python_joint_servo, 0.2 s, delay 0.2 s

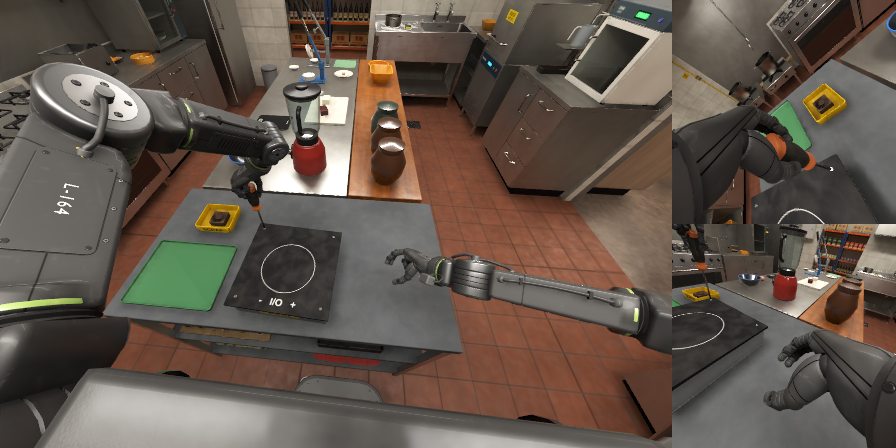R joints 63 63 -102 123 23 -27 92, 417 -118 172, -10 51 -85, 98 21 1, 44, tips 13 11 105, 20 68 105, 6 68 105, -8 34 55, -18 33 50. L joints 109 23 -143 74 95 -81 138, 582 303 258, 0 0 -100, 9 -100 0, 25, tips 13 -19 104, 20 -56 105, 5 -58 105, -9 -36 47, -18 -35 43. Torso joints 919. Base. Head 6 52. Camera 130 7 722, 62 6 -78, 10 -99 0
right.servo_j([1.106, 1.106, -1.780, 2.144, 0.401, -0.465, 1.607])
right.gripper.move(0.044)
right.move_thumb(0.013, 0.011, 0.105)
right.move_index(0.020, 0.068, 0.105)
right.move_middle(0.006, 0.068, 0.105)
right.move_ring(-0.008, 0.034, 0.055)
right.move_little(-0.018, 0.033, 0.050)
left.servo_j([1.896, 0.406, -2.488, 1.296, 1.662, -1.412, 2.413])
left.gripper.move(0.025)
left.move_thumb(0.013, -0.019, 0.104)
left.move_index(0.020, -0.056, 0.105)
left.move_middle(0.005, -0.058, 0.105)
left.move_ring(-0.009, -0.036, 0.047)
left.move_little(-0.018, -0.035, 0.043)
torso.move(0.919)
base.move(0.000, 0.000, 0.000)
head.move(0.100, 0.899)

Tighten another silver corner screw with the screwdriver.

right.move_ring(-0.008, 0.034, 0.054)
left.servo_j([1.911, 0.434, -2.503, 1.376, 1.576, -1.339, 2.369])
left.gripper.move(0.010)
left.move_thumb(0.014, -0.039, 0.098)
left.move_index(0.018, -0.047, 0.103)
left.move_middle(0.005, -0.048, 0.102)
left.move_ring(-0.009, -0.036, 0.046)
